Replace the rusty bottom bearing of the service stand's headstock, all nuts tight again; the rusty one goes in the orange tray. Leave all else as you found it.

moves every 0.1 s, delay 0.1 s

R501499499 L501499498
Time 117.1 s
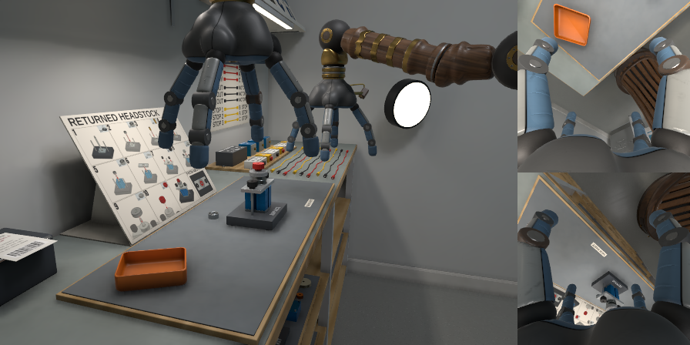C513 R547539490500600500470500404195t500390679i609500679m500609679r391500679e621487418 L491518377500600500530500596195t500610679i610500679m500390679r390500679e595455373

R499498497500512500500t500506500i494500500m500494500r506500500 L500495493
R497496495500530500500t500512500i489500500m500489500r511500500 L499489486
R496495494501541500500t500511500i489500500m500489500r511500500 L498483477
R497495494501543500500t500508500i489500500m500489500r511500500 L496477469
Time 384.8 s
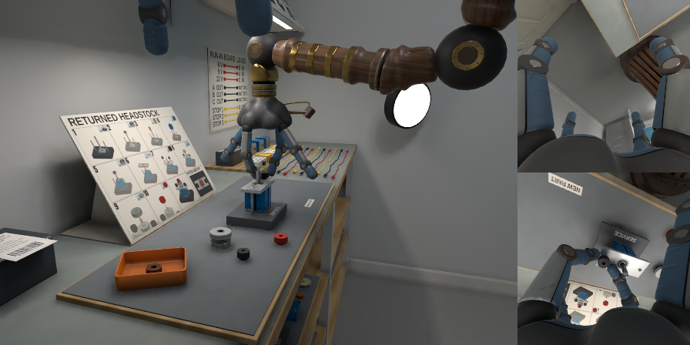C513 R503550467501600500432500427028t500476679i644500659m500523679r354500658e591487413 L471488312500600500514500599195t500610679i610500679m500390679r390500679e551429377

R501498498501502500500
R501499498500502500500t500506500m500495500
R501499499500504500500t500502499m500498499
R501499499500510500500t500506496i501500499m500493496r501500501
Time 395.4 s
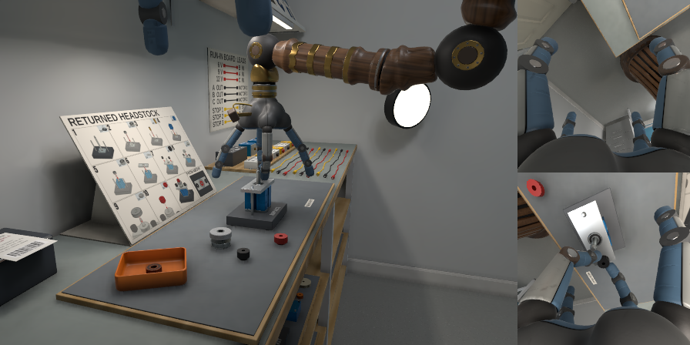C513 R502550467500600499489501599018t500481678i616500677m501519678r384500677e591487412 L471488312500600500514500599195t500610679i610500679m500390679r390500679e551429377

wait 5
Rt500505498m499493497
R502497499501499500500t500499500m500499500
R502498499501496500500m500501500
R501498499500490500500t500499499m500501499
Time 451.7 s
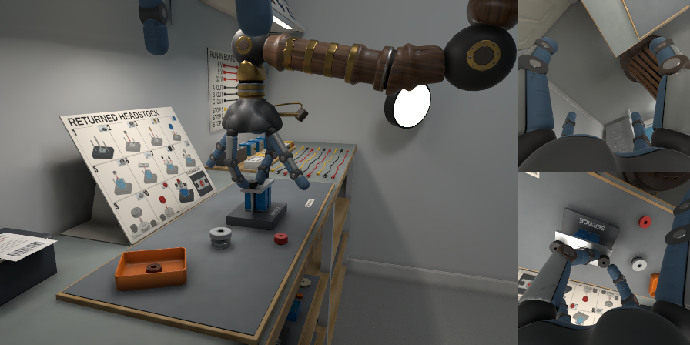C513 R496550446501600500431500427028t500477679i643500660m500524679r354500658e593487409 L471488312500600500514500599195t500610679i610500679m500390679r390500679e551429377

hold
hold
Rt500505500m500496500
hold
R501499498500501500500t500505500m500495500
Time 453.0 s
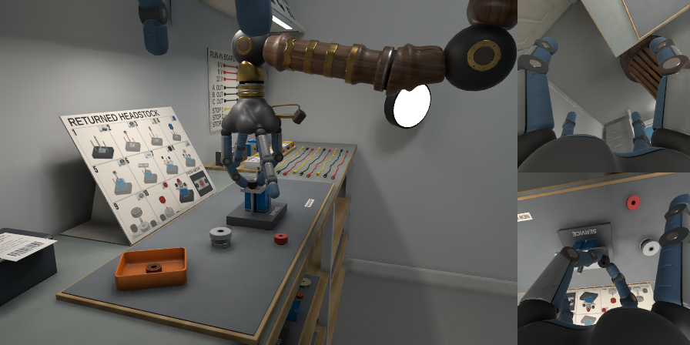C513 R496550446501600500403501476019t500482678i633500668m501520678r363500666e593487409 L471488312500600500514500599195t500610679i610500679m500390679r390500679e551429377

R501498499500547501500
R501499499500547500500i497500502r501500500
R500499499500547500500r503500502
R500499499500547500500r505500503
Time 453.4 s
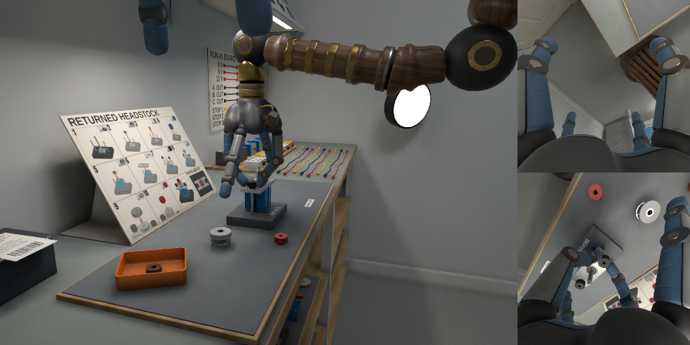C513 R496550446500600500412501547019t500482678i630500670m501520679r371500671e593487409 L471488312500600500514500599195t500610679i610500679m500390679r390500679e551429377

R501499499500547500500
R501499499500547501500
R501499499500544501500m498486492r502500501
R501499499500527500500
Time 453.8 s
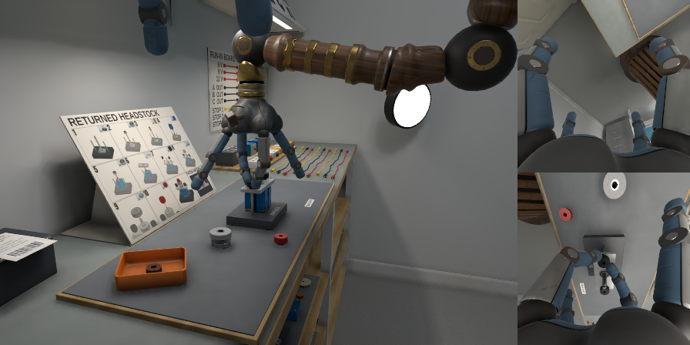C513 R496550446500600499466500594019t500482679i628500671m500520678r375500673e593487409 L471488312500600500514500599195t500610679i610500679m500390679r390500679e551429377

Rr502500501
hold
Rr502500501
hold
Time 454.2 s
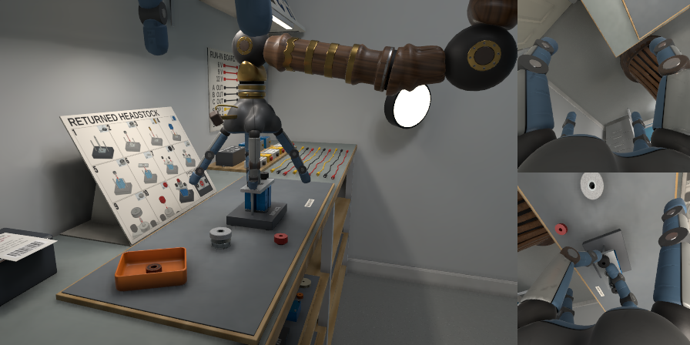C513 R496550446500600499489501599018t500482679i628500671m500520678r377500674e593487409 L471488312500600500514500599195t500610679i610500679m500390679r390500679e551429377

hold
Rr502500501
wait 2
Rt500505498m500493497
R501499499500499500500t500499500m500499500r499500500
R501499499500496500500m500501500
R501500499500490500500t500499500m500502500
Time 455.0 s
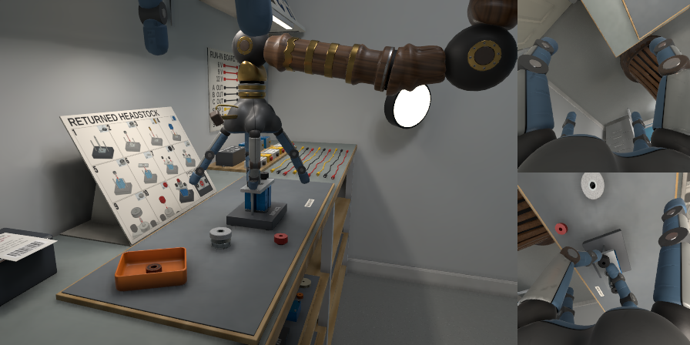C513 R496550446500600499488501599020t500481679i628500671m500520679r379500675e593487409 L471488312500600500514500599195t500610679i610500679m500390679r390500679e551429377

R501500499500475500500t500498499m500502499
R501499499500460500500m500502500
R501499499501454500500t500498500i502500499m500501500r497500498
R501499499501453500500i510500493m500501500r487500491
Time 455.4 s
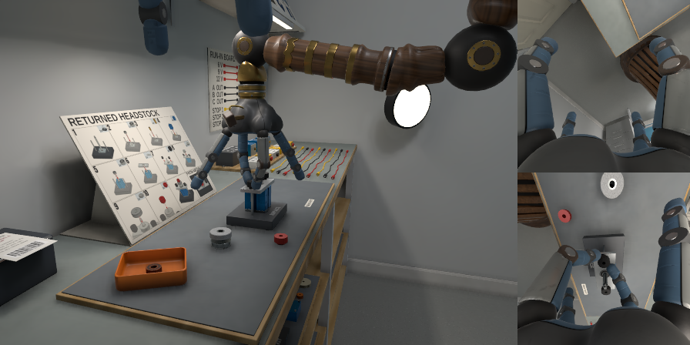C513 R496550446500600499461501592024t500479678i628500671m500522678r378500675e593487409 L471488312500600500514500599195t500610679i610500679m500390679r390500679e551429377

R501499498500453500500t500499500i508500494r484500489
R501499498500453500500t500499500r483500488
R501499499500454500500i507500494r488500491
R501499499500454500500i509500492r492500494
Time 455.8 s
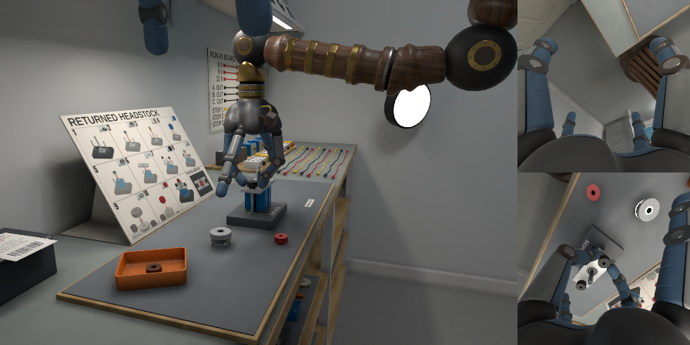C513 R496550446500600500406500534027t500477678i636500666m500523678r362500665e593487409 L471488312500600500514500599195t500610679i610500679m500390679r390500679e551429377

R500499499500455500500i508500493
R501499499500470500500r498500498
R501499499500488500500
Rr499500499
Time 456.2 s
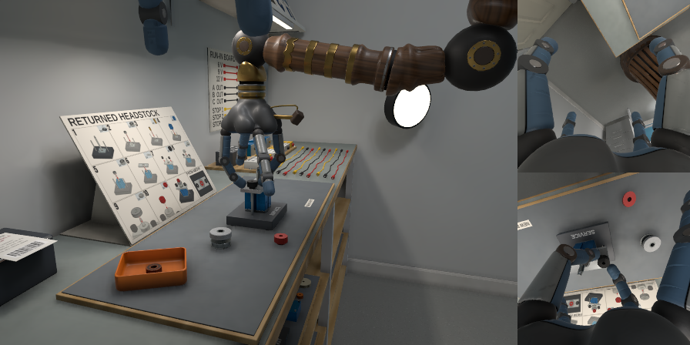C513 R496550446500600500403500476027t500477679i644500659m500523678r356500659e593487409 L471488312500600500514500599195t500610679i610500679m500390679r390500679e551429377

hold
Rt500501500m500499500
Rt500504500m500496500
R501498499500501500500t500504500
Rt500504500m500496500
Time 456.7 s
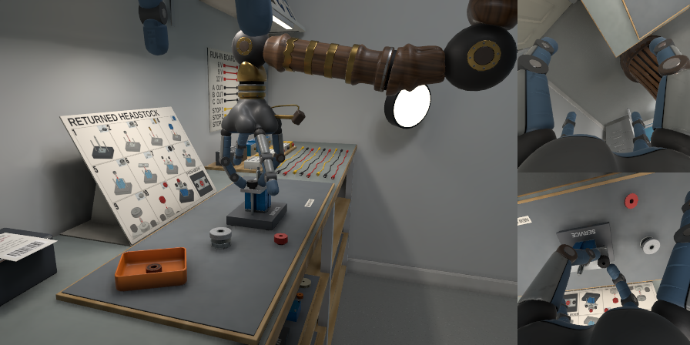C513 R496550446501600500404500471024t500478679i645500658m500522679r354500658e593487409 L471488312500600500514500599195t500610679i610500679m500390679r390500679e551429377

R501499499501502500500t500504500m500495500
R501499499501504500500t500503499m500495498
R501499499500508500500t500507496i494500505m500489494r506500505
R501500499500522500500t500511493i492500506m500483489r508500506
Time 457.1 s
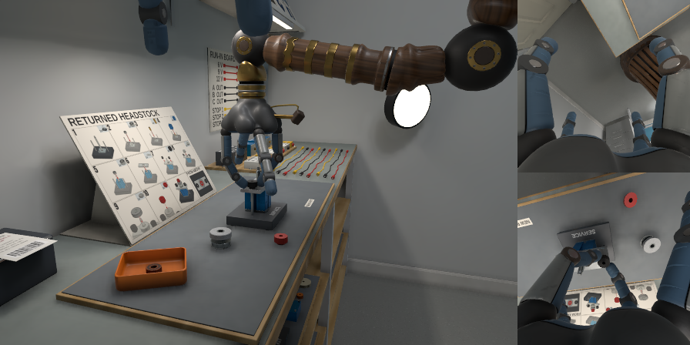C513 R496550446501600500403501475019t500481679i645500658m500520680r354500658e593487409 L471488312500600500514500599195t500610679i610500679m500390679r390500679e551429377

R501499499500538500500i492500506r508500506
R501499499500545500500t500512493i492500506m499482490r508500506
R501498499500546501500t500512494i492500505r508500505
R501498499500547501500i492500505r508500505
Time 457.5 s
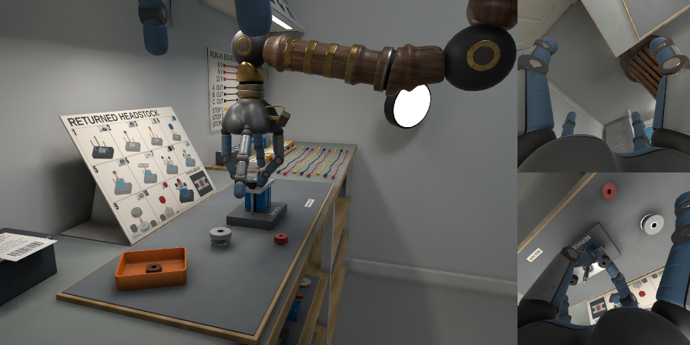C513 R496550446501600500401501515017t500482678i637500664m501519678r362500664e593487409 L471488312500600500514500599195t500610679i610500679m500390679r390500679e551429377

R501499499500547500500i492500505r508500505
R501499499500546500500i493500504r508500505
R501498499500546500500i493500504r508500504
R501498499500546500500i493500504m497483490r508500504
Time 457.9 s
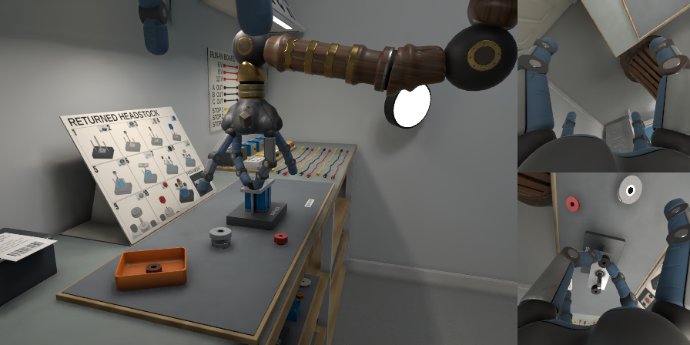C513 R496550446500600500436501577017t500482678i627500670m501519678r372500670e593487409 L471488312500600500514500599195t500610679i610500679m500390679r390500679e551429377

R500499499500534500500i494500503r506500503
R501499499500515501500i494500503r504500503
R501498499i495500503m496483490r504500502
hold
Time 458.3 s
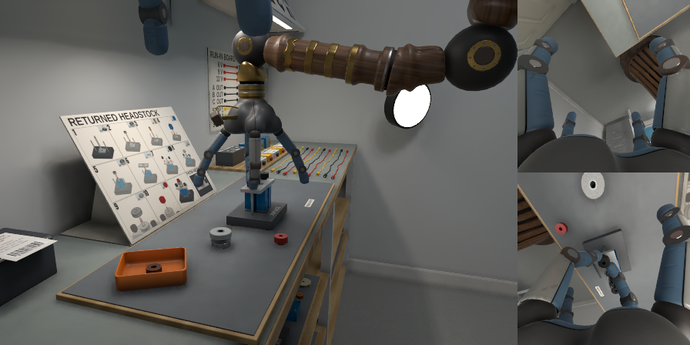C513 R496550446500600499489501599017t500482679i619500675m502519678r382500675e593487409 L471488312500600500514500599195t500610679i610500679m500390679r390500679e551429377

hold
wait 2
R500498499
Rt501512493m495483490
hold
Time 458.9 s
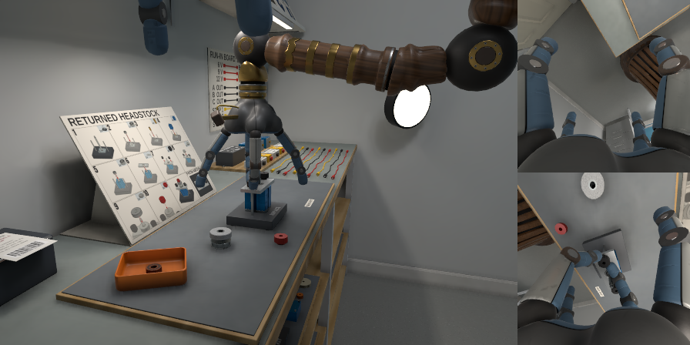C513 R496550446500600499488501599017t500482679i615500677m502519678r385500677e593487409 L471488312500600500514500599195t500610679i610500679m500390679r390500679e551429377

hold
Rt501508496m497488494
R501498499500500500500t500502499m499496498
R501498499500496500500t500499500m500501500
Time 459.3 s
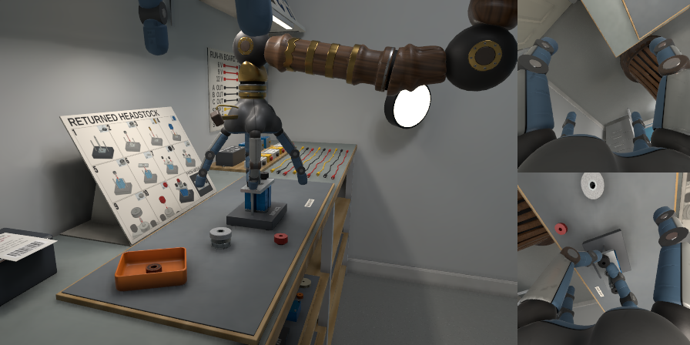C513 R496550446500600499488501599017t500482679i615500677m501519678r385500677e593487409 L471488312500600500514500599195t500610679i610500679m500390679r390500679e551429377

R500498499501490500500t500499500m500501500
R500499499501476500500t500499499m500502499
R501499498500461500500t500498499m500502499
R502499499500455500500t500497500i502500499r498500499
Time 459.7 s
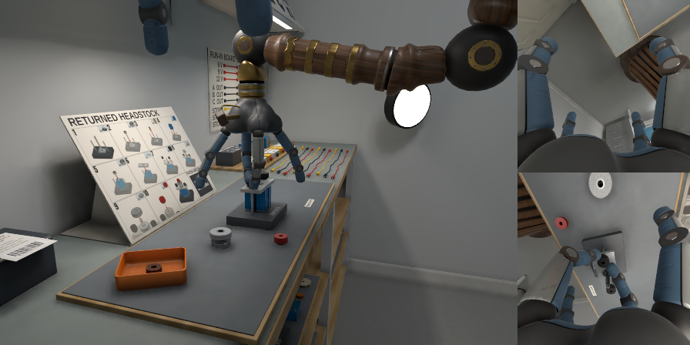C513 R495550446500600500469500595021t500479679i615500677m501520678r385500677e593487409 L471488312500600500514500599195t500610679i610500679m500390679r390500679e551429377

R501499499500458500500t500498500i506500497m500502500r494500498
R501499498500474500500i517500491m500502501r485500492
R501499498500491500500i519500489m499501501r483500490
Ri516500489m499501501r484500490
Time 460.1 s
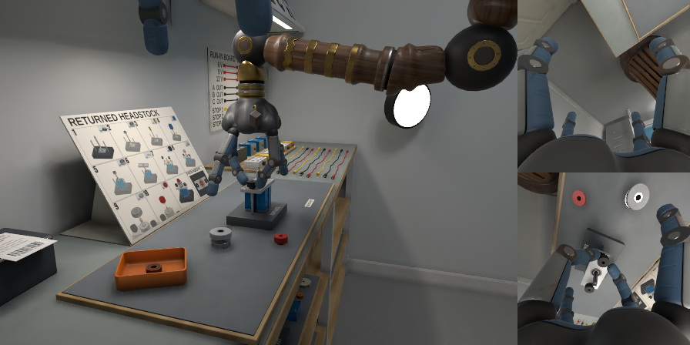C513 R495550446500600499422500563026t500477679i623500674m501523678r377500674e593487409 L471488312500600500514500599195t500610679i610500679m500390679r390500679e551429377

Rt500499500i513500490r487500491
Ri510500492r489500492
Ri507500494r492500494
hold
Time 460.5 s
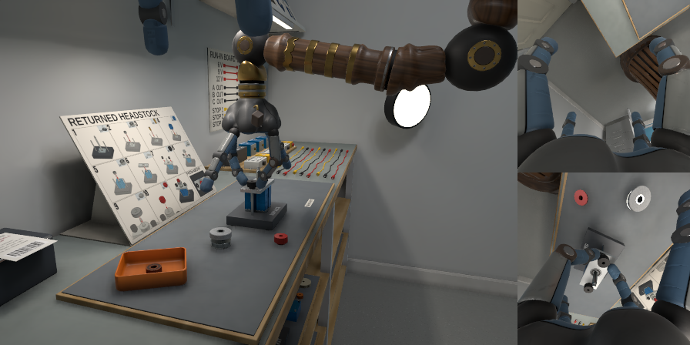C513 R496550446500600499422500562028t500476678i642500661m500524679r359500661e593487409 L471488312500600500514500599195t500610679i610500679m500390679r390500679e551429377

R501500499
Ri501500499r499500499
Rr498500498
hold
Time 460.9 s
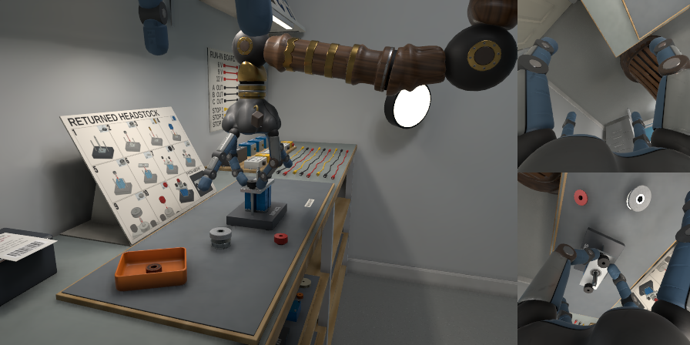C513 R496550446500600499422500562028t500476678i645500658m500524679r356500659e593487409 L471488312500600500514500599195t500610679i610500679m500390679r390500679e551429377

hold
Rt500504501m500495500r498500498
hold
R501499499500501500500t500505500m500494500
R501499499500502500500t500506499
R501499499500505500500t500504498i500500501m500494497r498500498
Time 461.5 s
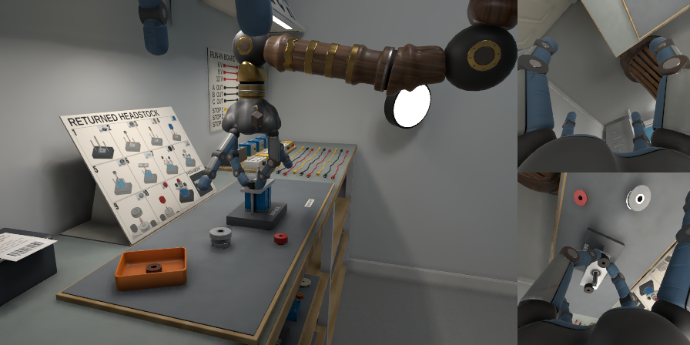C513 R496550446500600499422501563021t500480680i646500657m500520680r357500660e593487409 L471488312500600500514500599195t500610679i610500679m500390679r390500679e551429377

R501499499501510500500t500508495i496500503m500488492r501500501
R501499499501524500500t500512493i492500506m499481489r505500504
R501499498500538500500t500512493i492500506r508500506
R501498498500545500500i492500506m496482490r508500506
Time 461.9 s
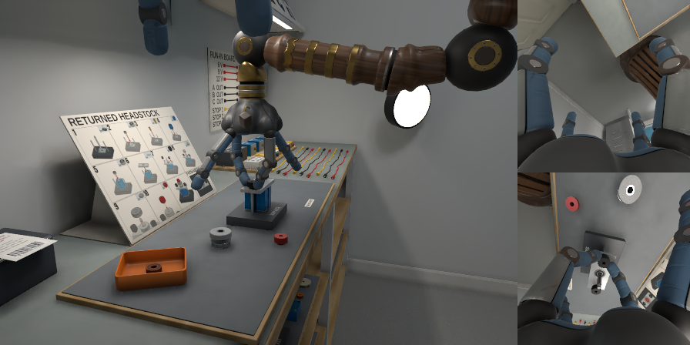C513 R496550446500600500443500582018t500481679i640500662m503519679r361500663e593487409 L471488312500600500514500599195t500610679i610500679m500390679r390500679e551429377

R501498499500542500500i492500506m494482490r508500506
R501498499500526500500i492500505r508500505
Ri492500505m491483490r507500504
R501498499500501501500i492500505r505500503
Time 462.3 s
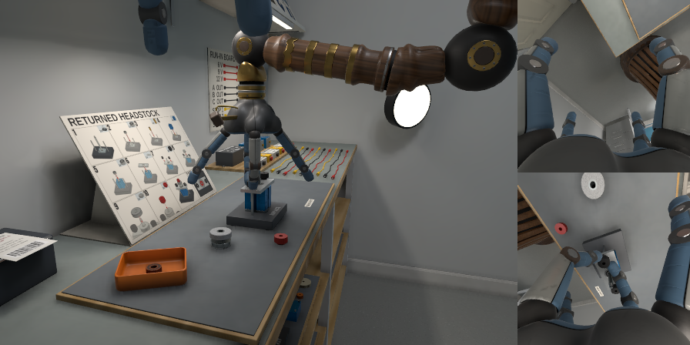C513 R496550446500600500489500599016t500482678i630500669m505518678r371500671e593487409 L471488312500600500514500599195t500610679i610500679m500390679r390500679e551429377

Rt501510494i493500504m490483490r506500503
Rt501508496m493487493
Rt500503499i502500499m497495498r500500499
R501498499500499500500t500499500i505500497m500501500r496500498
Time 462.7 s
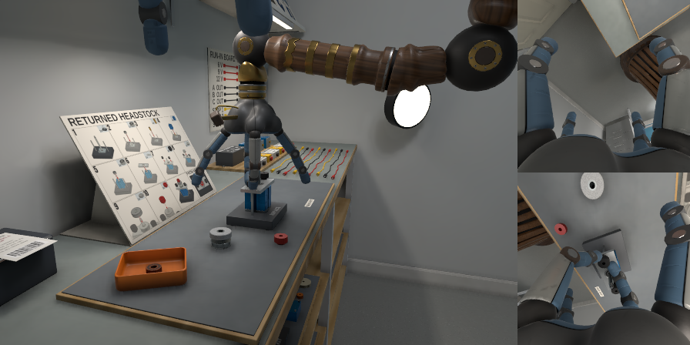C513 R496550446500600499488500599017t500482678i623500673m505518678r378500674e593487409 L471488312500600500514500599195t500610679i610500679m500390679r390500679e551429377

R501499499500496500500m500501500
R501499499500490500500t500498499m500502499
R501499499500476500500t500498499m500502499
R501499499500461500500t500497500m500503500
